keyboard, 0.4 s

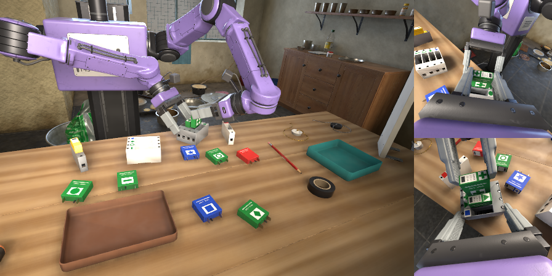R -54 342 722, 61 74 -29, -43 0 -90, 89. L -4 284 698, -83 41 39, 42 0 91, 44. Camera 382, 3 47 88, 100 -7 0

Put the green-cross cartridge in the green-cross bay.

R> x11 L> a1 f11 x14
